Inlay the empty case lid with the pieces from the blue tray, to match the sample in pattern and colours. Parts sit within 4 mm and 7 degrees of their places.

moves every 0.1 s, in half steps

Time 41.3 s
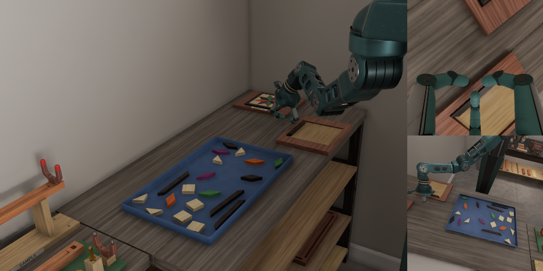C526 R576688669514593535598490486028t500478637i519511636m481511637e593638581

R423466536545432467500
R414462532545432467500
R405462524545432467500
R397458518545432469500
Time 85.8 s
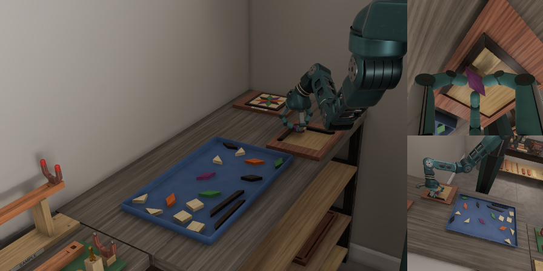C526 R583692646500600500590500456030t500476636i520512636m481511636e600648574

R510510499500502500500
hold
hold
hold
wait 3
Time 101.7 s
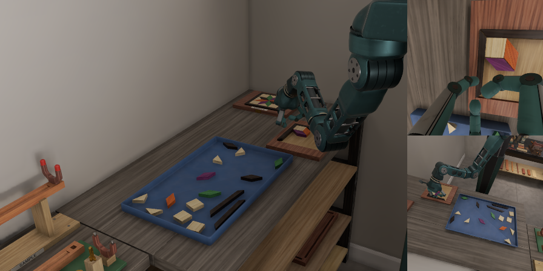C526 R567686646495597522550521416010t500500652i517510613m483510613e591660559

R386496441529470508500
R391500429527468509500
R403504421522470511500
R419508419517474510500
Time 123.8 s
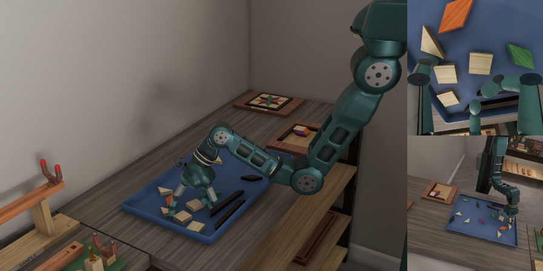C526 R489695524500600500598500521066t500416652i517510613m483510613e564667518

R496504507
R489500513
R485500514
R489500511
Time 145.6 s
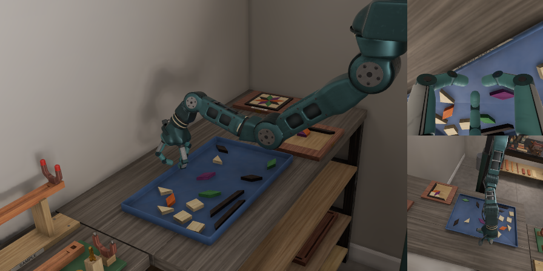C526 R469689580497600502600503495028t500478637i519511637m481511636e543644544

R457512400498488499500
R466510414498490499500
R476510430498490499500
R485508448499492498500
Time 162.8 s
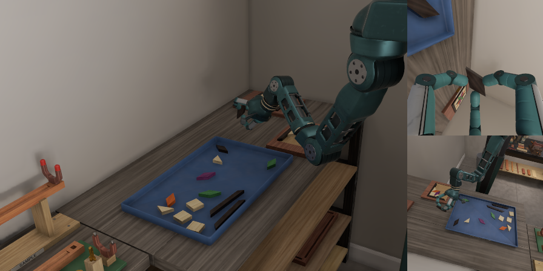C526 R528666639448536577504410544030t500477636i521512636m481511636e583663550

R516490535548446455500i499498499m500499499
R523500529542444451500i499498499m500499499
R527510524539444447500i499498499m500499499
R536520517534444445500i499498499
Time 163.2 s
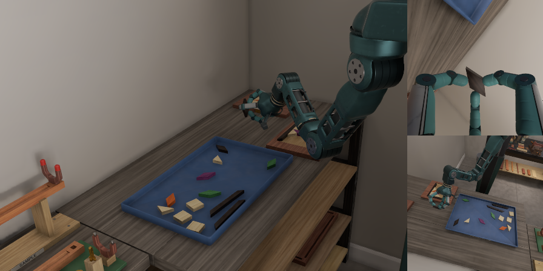C526 R533667645429536561456410502030t500477636i521512636m481511636e585661555

R543528513531446441500i499498499m500499500
R555536510527446441500i499498499m500499500
R564542507522444438500i499498499m500499500
R576544506517444435500i499498499m500499500
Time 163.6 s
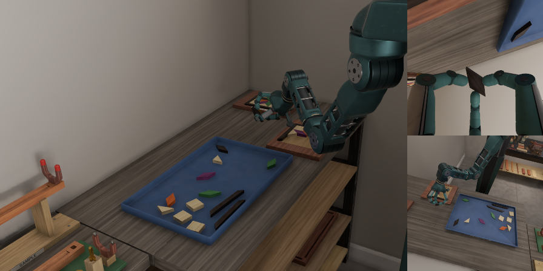C526 R543674647428555542431435468030t500477636i521512636m480511636e588659559

R586546503513446434500i499498499m500499500
R596546500506448434500t500501499i499498499m500499500
R603544498502448433500i499498499m500499499
R609536496498450434500i499498499m500499499
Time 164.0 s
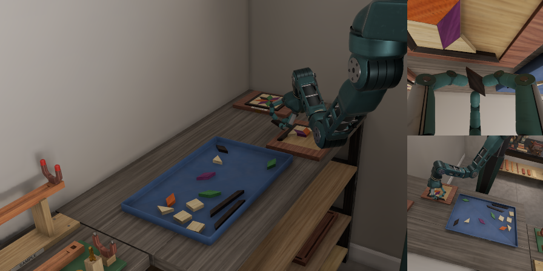C526 R567685647454587519430477433030t500477636i521512636m480511636e591657563

R613530495497452437500i499498499m500499499
R607524495493458444500i499498499m500499500
R594516494490464451500i499498499m500499500
R578510495491470459500
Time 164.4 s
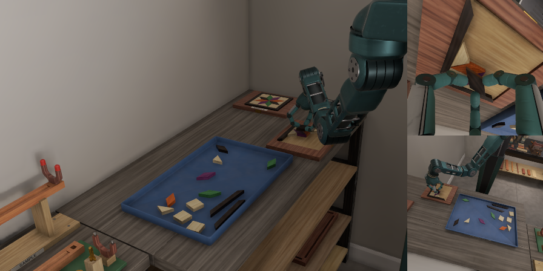C526 R590690645487599504447497415030t500477636i521512636m480511636e594655566

R561508495493476469500i499498499m500498500
R541510497494486479500i499498499m501498500
R524512497497494488500m501498500
R508508500i499498499m501498499
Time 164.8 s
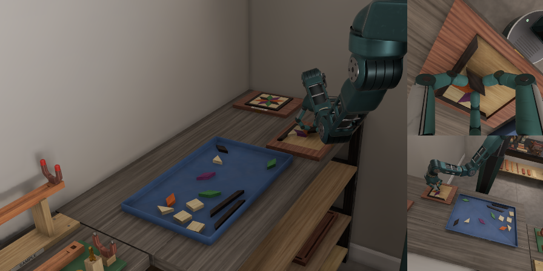C526 R597692645500600500455500411030t500477636i521512636m480511637e595655566

Ri499498499m500498499
R498500499500500500500i499498499m500498499
Ri499498499m500498499
R500500500m500498500
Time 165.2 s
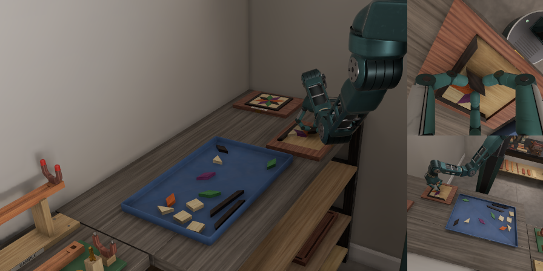C526 R598693644500600500455500410030t500477636i521512636m480511636e595655566

Rm500498500
Ri499498499m500498500
Ri499498499m500498499
Ri499498499m500498499
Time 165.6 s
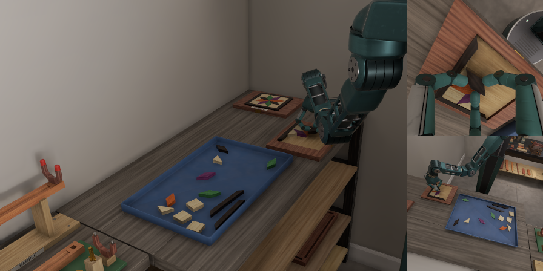C526 R598693644500600500455500411030t500477636i521512636m480511636e595655566

Ri499498499m500498499
Ri499498499m500498499
R496502501493500498500i499498499m500498500
R494504502489500497500i499498499m500498500
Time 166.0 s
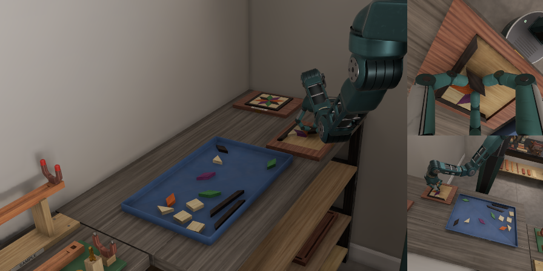C526 R597693644501600497455498411030t500477636i521512636m480511636e595654567

R497506503491498496500i499498499m500498500
R501506502i499498499m500498499
R500506500500500500500i499498499m500498499
R499508498i499498499m500498499
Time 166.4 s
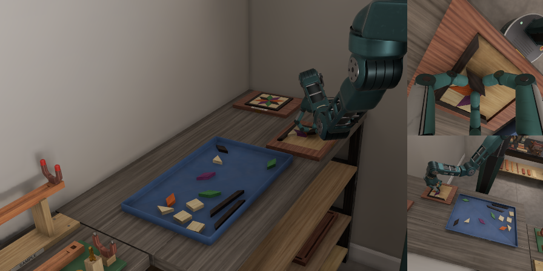C526 R597694645502600494456496410030t500477636i521512636m480511636e595653569

R500508500i499498499m500498499
R499506502i499498499m500498500
Ri499498499m500498500
R499500502i499498499m500498500
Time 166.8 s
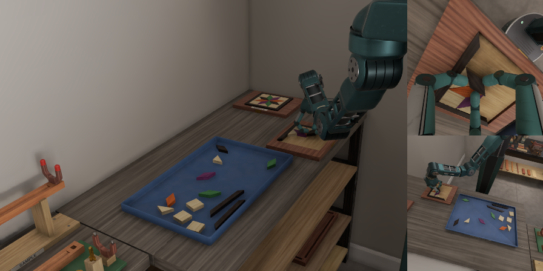C526 R597695645502600494456496410030t500477636i521512636m480511636e595653569

Ri499498499m500498499
Ri499498499m500498499
Ri499498499m500498499
Ri499498499m500498500
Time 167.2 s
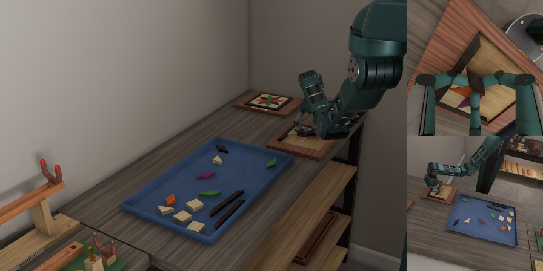C526 R597695645502600495456496410030t500477636i521512636m480511636e595653569

Ri499498499m500498500
Ri499498499m500498500
Rm500499499
Rt500501500i500499500m500499500
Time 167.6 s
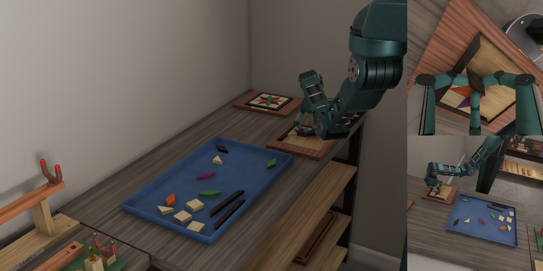C526 R597695645502600495456496410030t500477636i521512636m480511636e595653569

Rt500499500i501500500m499500500
Rt500498500i501501500m499501500
Rt500497500i502501500m498501500
Rt500497500i502501500m497502500
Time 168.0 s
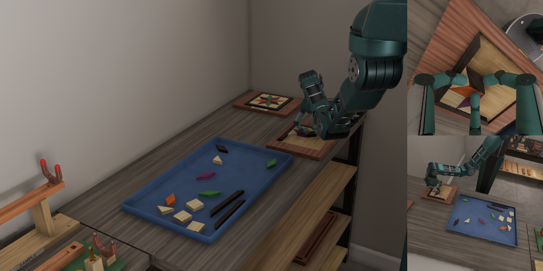C526 R597695645502600495456496410034t500475636i522513636m479512636e595653569

hold
hold
hold
R500496500
R498492499
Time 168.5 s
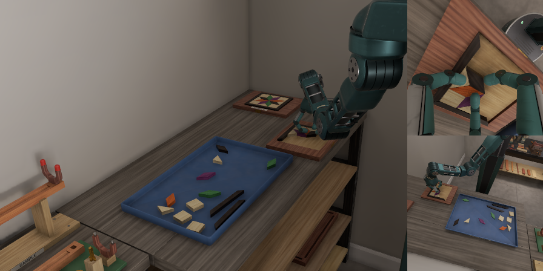C526 R597695645502600494456496410037t500473636i523513636m477513636e595653569

R489486499
R477482498500498500500
R455482496502496501500
R433486492502492501500
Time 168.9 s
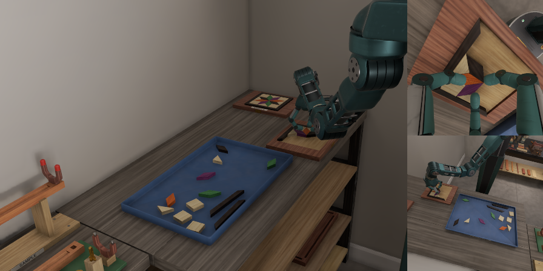C526 R590692645501600496458497409037t500473636i523513636m477513636e592652569

R412488483502490501500
R397490475502490501500
R386490465502490501500
R380490457502488501500
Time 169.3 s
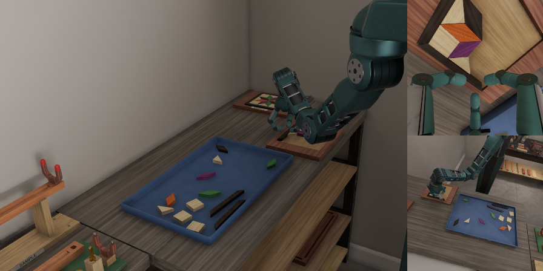C526 R571690640501600498464498407037t500473636i523513636m477513636e583653566

R380492449502486501500
R382494442502486501500
R386494434501488502500
R391496429501488504500
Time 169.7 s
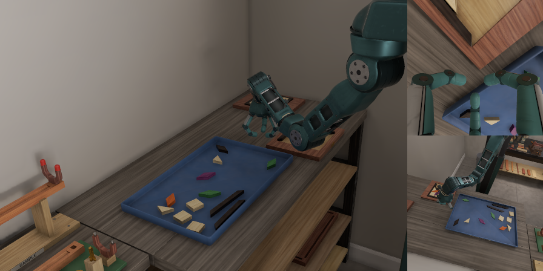C526 R546688628501600500473500404037t500473636i523513636m477513636e572655559

R395496421501488504500
R400498416501488502500
R406500410499488502500
R411502404499488502500
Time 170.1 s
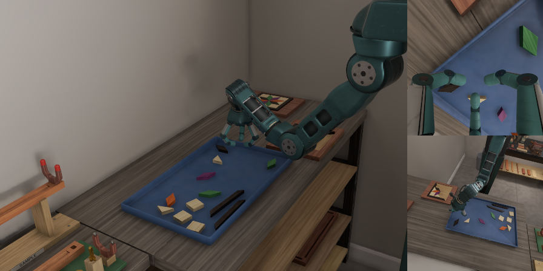C526 R524688610499600500482500402037t500473636i523513636m477513636e564657549

R418502398499488502500
R424504392500488500500
R433506388500488500500
R440508384498488501500
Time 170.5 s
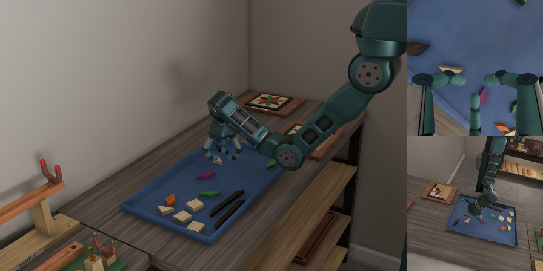C526 R506689585498600501492500400037t500473636i523513636m477513636e558658538

R448508382498488501500
R456510381498488501500
R467510389500488500500
R475512397499490498500
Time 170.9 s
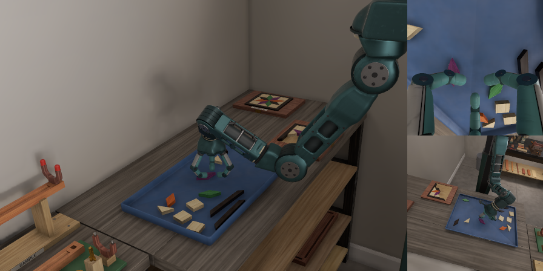C526 R498690563498600500499500400037t500473636i523513636m477513636e556661526

R486512414499492498500
R493512431498492499500
R497508453
R500506469499498498500
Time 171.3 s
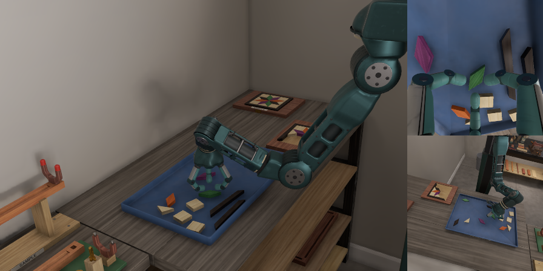C526 R496693547499600500505500400037t500473636i523513636m477513636e556662519

R500504485
hold
hold
hold
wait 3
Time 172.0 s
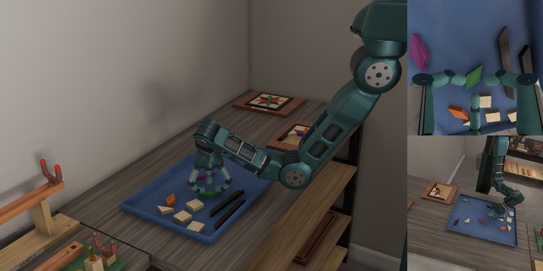C526 R496693546500600500505500400037t500473636i523513636m477513636e556662519

R498512501
R499524502500498500500
R501524502
R500518500
